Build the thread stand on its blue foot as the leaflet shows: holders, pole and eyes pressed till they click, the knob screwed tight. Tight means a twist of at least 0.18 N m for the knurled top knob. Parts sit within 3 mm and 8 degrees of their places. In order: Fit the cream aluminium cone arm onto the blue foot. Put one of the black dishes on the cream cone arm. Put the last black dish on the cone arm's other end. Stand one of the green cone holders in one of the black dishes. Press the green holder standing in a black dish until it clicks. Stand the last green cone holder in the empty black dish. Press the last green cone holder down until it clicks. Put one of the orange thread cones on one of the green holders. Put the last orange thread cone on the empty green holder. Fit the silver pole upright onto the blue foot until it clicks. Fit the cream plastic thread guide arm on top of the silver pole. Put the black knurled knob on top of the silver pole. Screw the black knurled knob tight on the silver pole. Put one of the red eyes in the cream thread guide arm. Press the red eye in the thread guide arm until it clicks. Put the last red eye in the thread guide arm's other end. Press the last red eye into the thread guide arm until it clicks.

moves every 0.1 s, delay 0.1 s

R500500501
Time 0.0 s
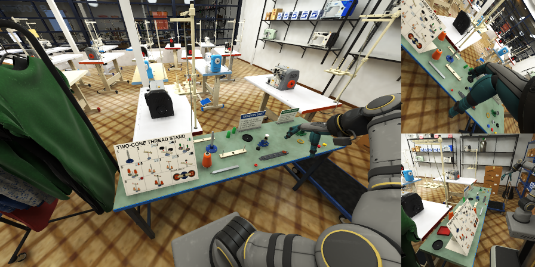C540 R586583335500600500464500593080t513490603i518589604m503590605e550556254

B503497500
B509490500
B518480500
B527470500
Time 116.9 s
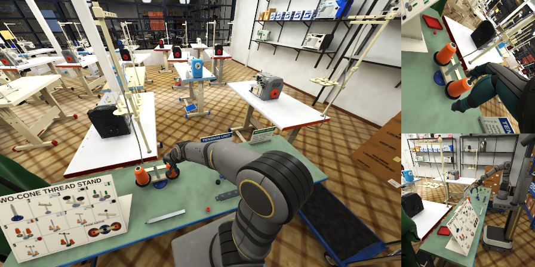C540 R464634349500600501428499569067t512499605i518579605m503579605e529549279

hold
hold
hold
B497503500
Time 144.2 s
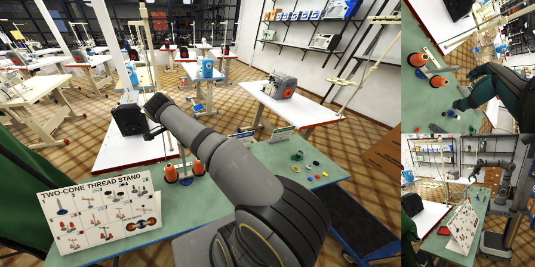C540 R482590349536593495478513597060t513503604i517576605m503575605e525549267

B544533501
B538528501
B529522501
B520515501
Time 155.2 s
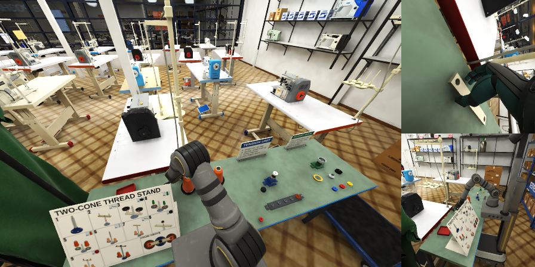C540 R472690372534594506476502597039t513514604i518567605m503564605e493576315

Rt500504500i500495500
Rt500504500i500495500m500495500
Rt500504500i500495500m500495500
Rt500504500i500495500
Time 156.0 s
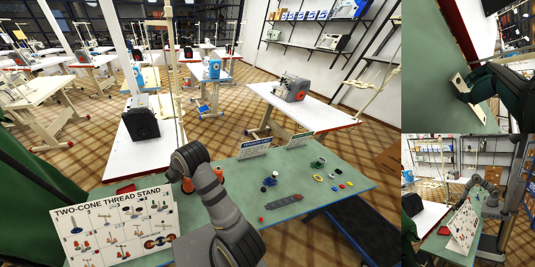C540 R472690372534594506476502597024t513520605i517559606m503556606e493576315

Ri501494500
Ri500494500
Ri500493500
Rt500508499i500494498m500497499
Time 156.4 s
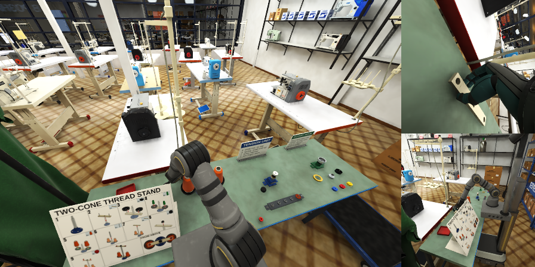C540 R472689372534594507476502597025t513518605i517555606m503557605e493576315

Rt502523493i500486494m500493497
Rt504535486i499479490m501489495
Rt504536484i499476489m501489496
Ri499475489
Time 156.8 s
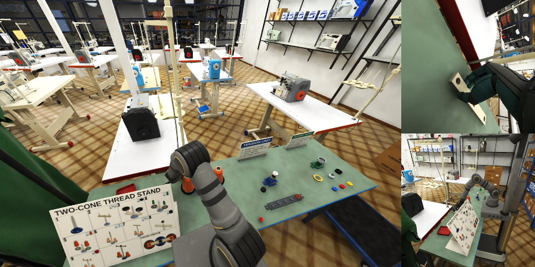C540 R472689372534594506476502597019t512522604i515554605m504554604e493576315

Rm500489496
R501502500t505529486i500478490m500491496
Rt506530486i498479490m500491496
Rt507531485i498479490
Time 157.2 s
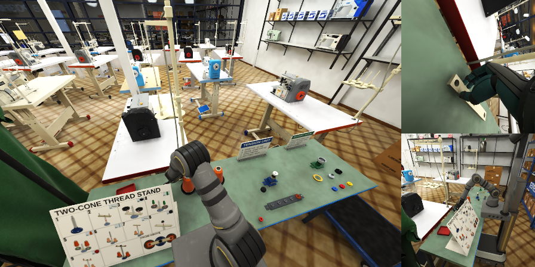C540 R472689372534594506476502597014t509525603i518551605m504553604e493576315

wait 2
R498501503500504500500
R495500506500508500500
R489500509500512500500
R484499510500514500500
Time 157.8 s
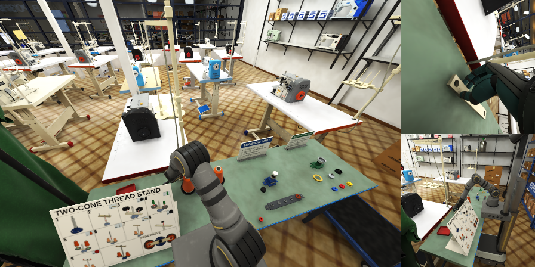C540 R472689373535594504481503598013t509525603i519550605m504553604e492578316

R478499509500515501500t507528487i498482491
R475499508500516500500t506522491i498486494m500494498
R472499504500515501500
R472499501500515500500
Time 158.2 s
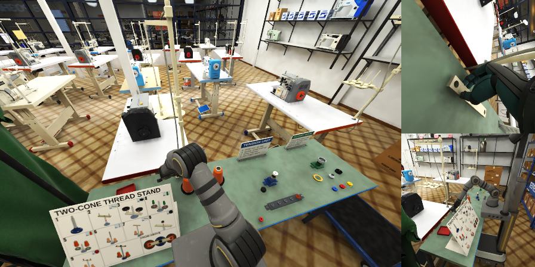C540 R465689375535594499497502600013t509525603i518550605m504553604e490583317

R472500497500513501500
R474500495500512500500
R478500494500510501500
R483500495500508500500
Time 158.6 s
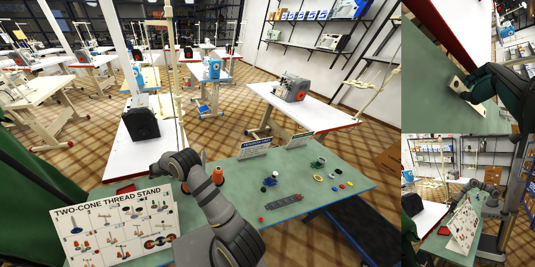C540 R457689374534594494511502599014t509525603i517550605m504553604e485589318

R489500497
R493500498500503500500
hold
hold
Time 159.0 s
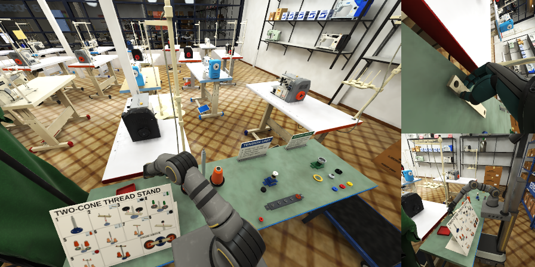C540 R453689373534594492517502599014t509525603i517550605m504553604e484592317

hold
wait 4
R500499500t506519493i500488495m500496498
Rt505506498i500500499m500504500
Rt504490501i500514500m500513501
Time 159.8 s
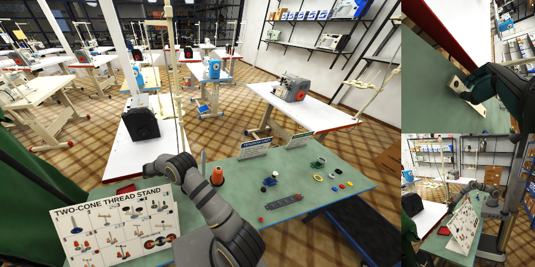C540 R452689373534594492517502598014t509525603i518551605m504553604e484592317

R501499501t503484501i500518500m499516501
Rt503481501i499517500
R502500500t502484500i500509500
R504499500500499501500t503488500i500502500
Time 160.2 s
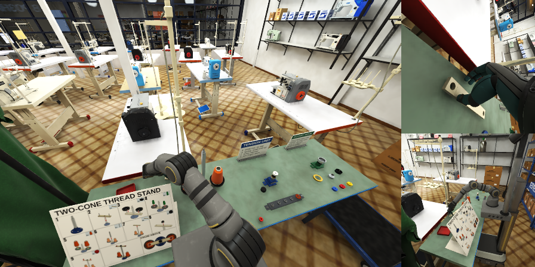C540 R452689373534594492517502598044t512512604i518569605m503568605e484592317

R507498500501497503500
R513497500502495507500
R519497499503493511500t501499500
R524498498503491514500t500502500
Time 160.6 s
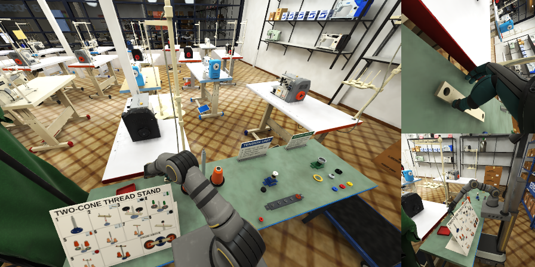C540 R455688373530595494514502599054t514503604i518569605m503569605e486586317

R527500498503491516500t499504501m500500501
R527501497502491516500t498506500
R525502497502492514500
R520503497501493511500t499505500
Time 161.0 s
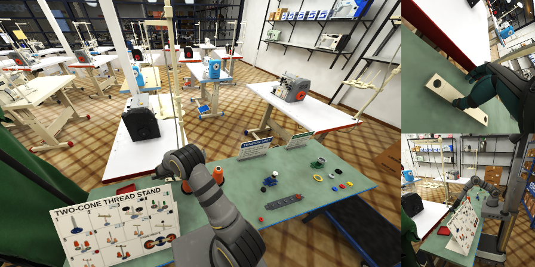C540 R461688373515599500504499600050t513507604i518569605m503569606e491578314

R514503497500495507500t499503500
hold
R505503499500499502500
hold
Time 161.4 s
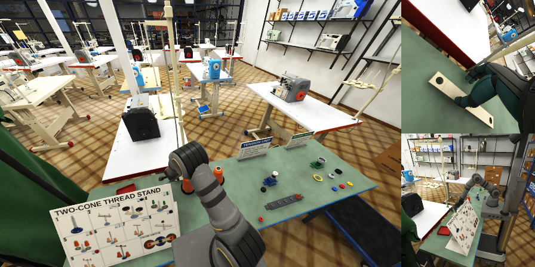C540 R465688372506600501499500600045t514511604i518569605m503569606e492575313

Rt498499501
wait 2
Rt498498500
hold
Rt497497500
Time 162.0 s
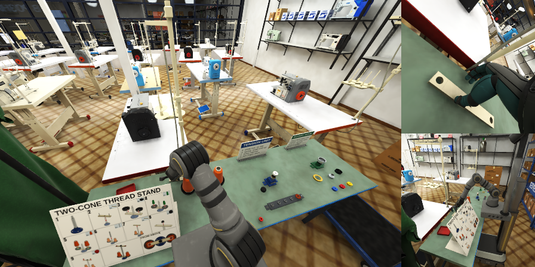C540 R466688372505600501499500600045t514511604i518569605m503569606e492575313

hold
Rt497497500
Rt497496500
hold
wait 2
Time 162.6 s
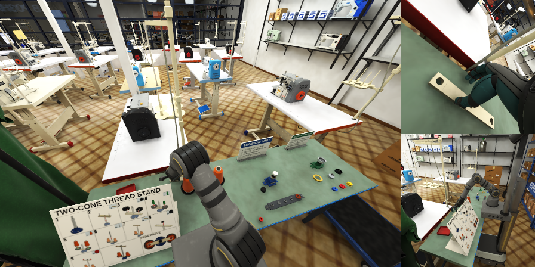C540 R466688372505600501499499600046t512510604i518569605m503569606e492575313

R500499501
R500496501
R500495501
Rt500498500
R500497501t501500500
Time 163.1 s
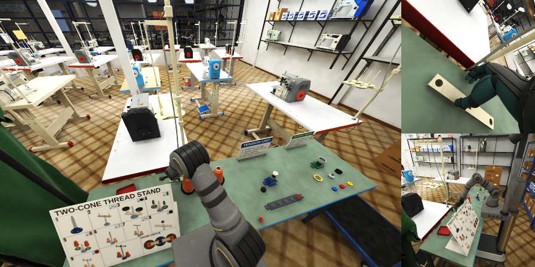C540 R466687372506600501499499600049t511507605i518569605m503569606e493574313

Rt502502500
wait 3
Rt500498500i500503501m500503500
Rt500492500i500509500m500509500
Rt500486500i500514500m500514500
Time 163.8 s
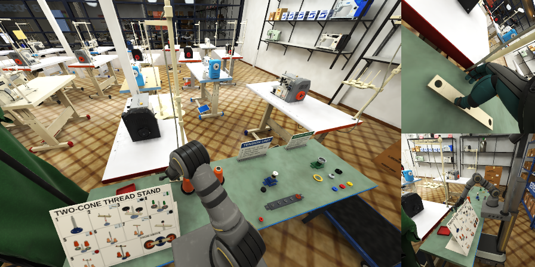C540 R466687372506600501499499600050t512508605i518571606m503571606e493574313

hold
hold
hold
hold
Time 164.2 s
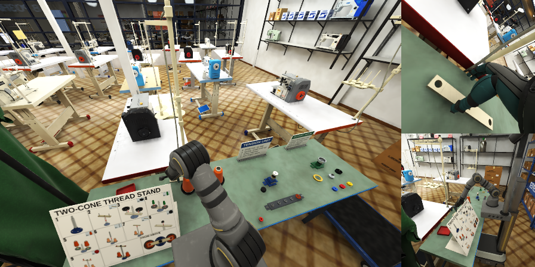C540 R466687372506600501499499600076t512495604i518583605m503583606e493574313

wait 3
R500501500
R500504500
R500507500500499499500
R500508500
R501507499
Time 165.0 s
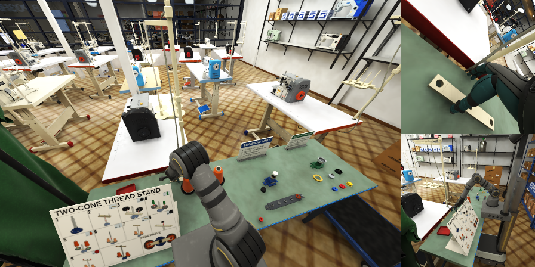C540 R465689372507600501498499600076t512495604i518583605m503583606e492575313

hold
hold
hold
hold
hold
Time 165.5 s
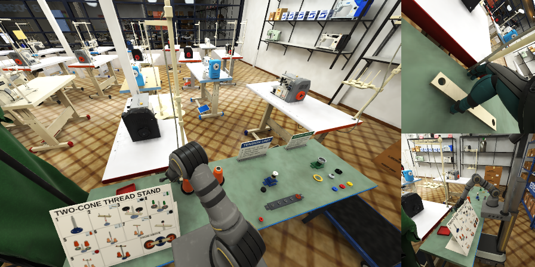C540 R466690372507600501498499600076t512495604i518583605m503583606e492576313

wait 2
Rt500505500i500495500m501496500
hold
Ri500495500m500496500
Rt500504500i500495500m500496500
Rt500504500i500495500m500496500
Rt500505500i500495500m500495500
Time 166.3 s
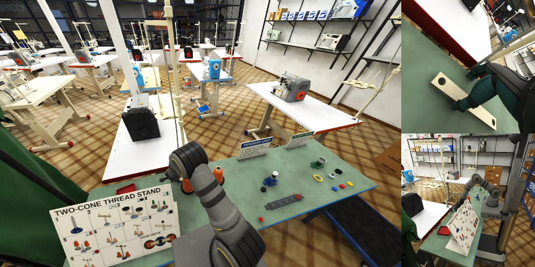C540 R466690372507600501498499600064t512501605i518576605m503578606e492576313

Rt500504500i500495500m500495500
Rt500504500i500495500m500495500
Rt500504500i500495500m500495500
Rt500504500i500495500m500495500
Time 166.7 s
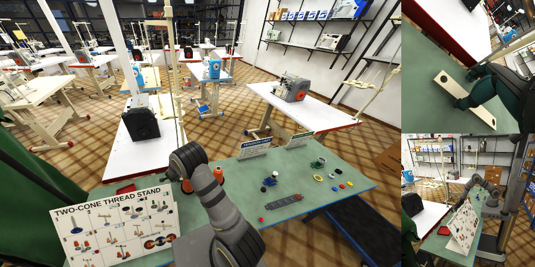C540 R466690372507600501498499600053t512505605i518570605m504572606e492576313

Rt500504500i500495500m500495500
Rt500504500i500495500m500494500
Rt500504500i500495500m500494500
Rt500504500i500495500m500494500
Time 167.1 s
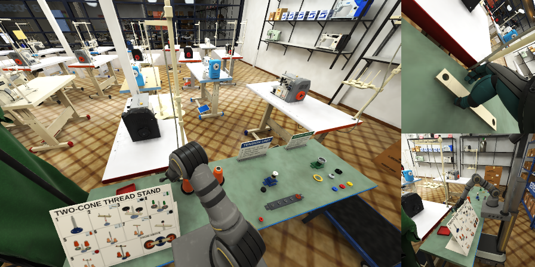C540 R466690372507600501498499600043t512510605i518564605m504566606e492576313

Rt500504500i500495500m500494500
Rt500504500i500495500m500494500
Rt500505500i500495500m500494500
Rt500505500i500495500m500494500
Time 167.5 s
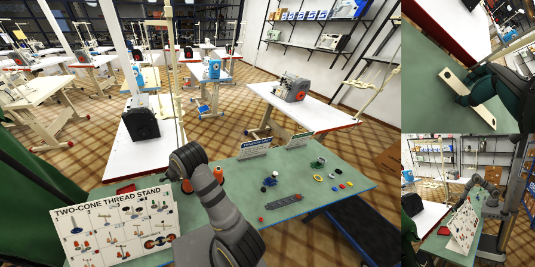C540 R466690372507600501498499600032t513514605i518558605m504559606e492576313

Rt500505500i500495500m500494500
Rt500505500i500495500m500494500
Rt500501500i500494500
Rt501508498i500496498m500497498
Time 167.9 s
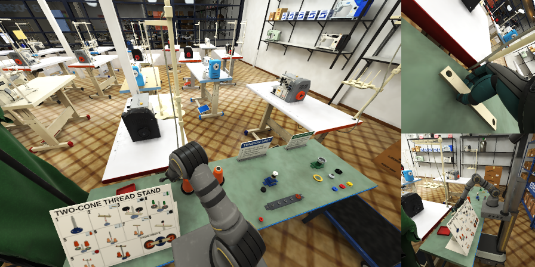C540 R466690372507600501498499600023t513517605i518553606m504553606e492576313

Rt502522494i499488495m500494496
R500500501t504534487i499482492m500490495
Rt504535486i499480491m500489495
Rt504535486i499479491m501488495
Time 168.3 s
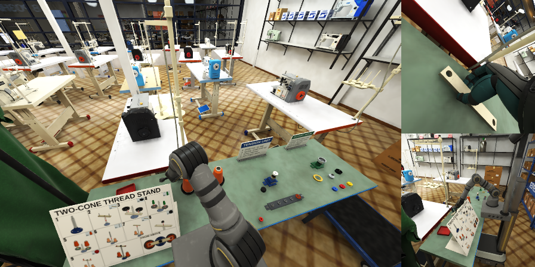C540 R466690372507600501498499600020t513520604i519552605m503552605e492576313

Rm501487494
hold
Ri503478490
hold
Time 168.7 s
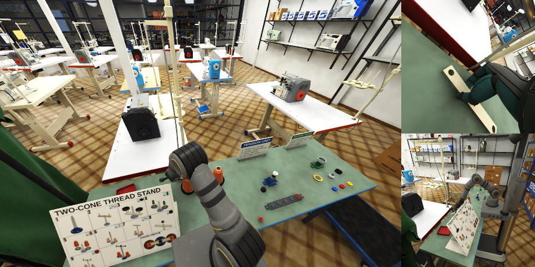C540 R465690372507600501498499600019t514520605i513552605m504551605e492576313

Rt501534485m500489495
R501495500
R501486500
R502472499500499500500
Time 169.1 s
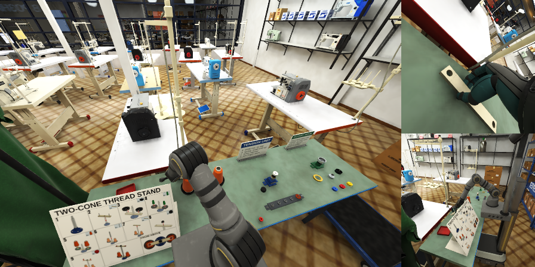C540 R465689372507600501498499600019t513520604i518552605m503552605e492575313

R503457498499498500500
R505444497499497500500
R507435495499496500500
R507430494500495500500
